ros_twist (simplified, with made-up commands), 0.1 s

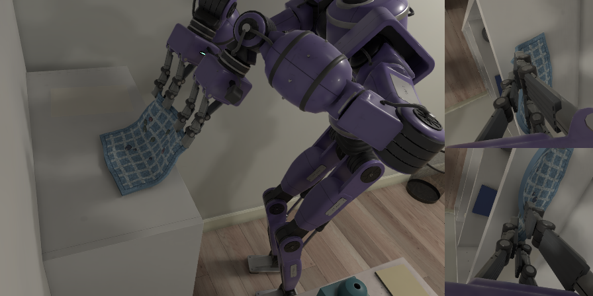R 586 200 1167, 44 22 -87, 78 38 49, 3. L 548 345 1167, 47 12 -87, 85 22 49, 2. Camera 647 1003 1646, -21 -77 -61, -98 16 13

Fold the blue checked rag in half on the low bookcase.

right_twist: {linear: {x: -0.001, y: 0.000, z: 0.000}, angular: {x: 0.00, y: 0.00, z: 0.00}}
right_gripper: {position: 0.007}
left_twist: {linear: {x: -0.001, y: 0.000, z: 0.000}, angular: {x: 0.00, y: 0.00, z: 0.00}}
left_gripper: {position: 0.006}
